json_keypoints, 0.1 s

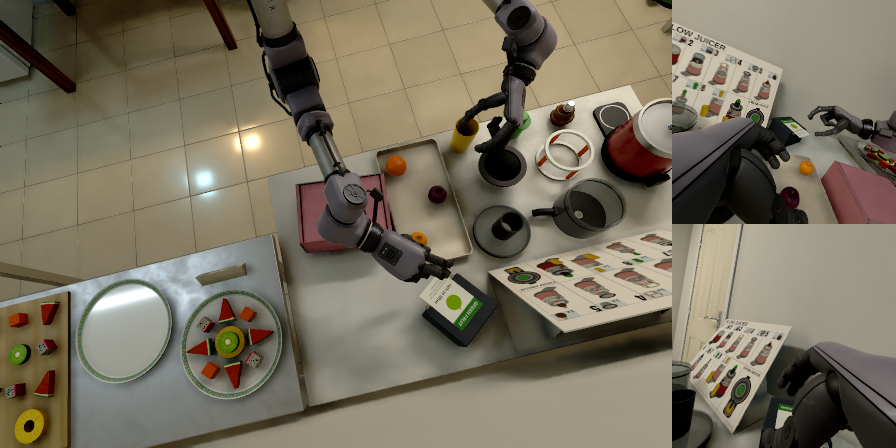R 575 -94 151, 25 64 -73, 83 25 50, 48, tips 15 16 124, 23 79 126, 5 78 125, -11 40 66, -27 37 60. L 356 101 172, 1 -85 -53, -100 -2 0, 58, tips 15 -10 124, 24 -83 125, 5 -83 125, -11 -40 66, -27 -37 60. Base. Camera 684 -275 938, -31 2 -95, 36 93 -10
{"right": {"points": [545.1, -170.7, 238.7, 547.4, -102.4, 134.4, 603.5, -85.7, 168.5], "thumb": [14.9, 15.5, 124.4], "index": [23.3, 78.5, 125.8], "middle": [5.0, 78.0, 125.4], "ring": [-11.3, 39.7, 66.0], "little": [-27.0, 37.3, 59.5]}, "left": {"points": [354.1, 202.7, 235.7, 317.0, 100.0, 172.5, 394.8, 101.5, 172.3], "thumb": [14.8, -10.1, 124.4], "index": [23.8, -82.9, 125.2], "middle": [5.0, -82.9, 124.9], "ring": [-11.3, -39.9, 66.2], "little": [-27.0, -37.4, 59.7]}, "base": [0.0, 0.0, 0.000]}

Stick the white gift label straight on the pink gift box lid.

{"right": {"points": [542.1, -172.0, 237.9, 556.7, -115.5, 127.7, 607.8, -93.9, 166.3], "thumb": [14.9, 15.3, 124.4], "index": [23.2, 78.7, 125.9], "middle": [5.0, 77.4, 125.1], "ring": [-11.4, 39.7, 66.1], "little": [-27.2, 37.1, 59.4]}, "left": {"points": [354.0, 202.7, 235.7, 317.0, 100.1, 172.5, 394.6, 101.6, 172.3], "thumb": [14.8, -9.9, 124.4], "index": [23.6, -83.1, 125.2], "middle": [5.0, -82.4, 124.9], "ring": [-11.3, -39.9, 66.7], "little": [-27.0, -37.4, 59.8]}, "base": [0.0, -0.1, 0.000]}
